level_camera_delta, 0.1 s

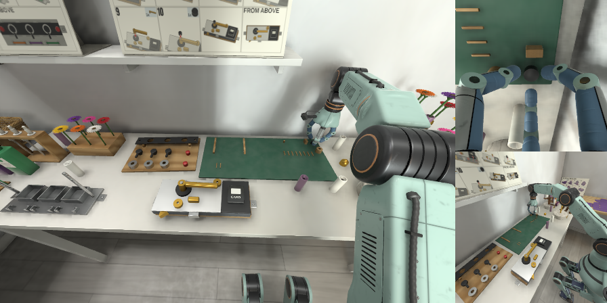R 385 434 505, 1 100 1, 53 -1 85, 31, tips 0 -24 147, 20 12 146, -21 12 146. Base. Head 3 45. Camera 468, 0 71 70, 100 0 0

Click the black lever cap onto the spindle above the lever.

R500508500500500500501t500500500i500500500m499500500 B500500500
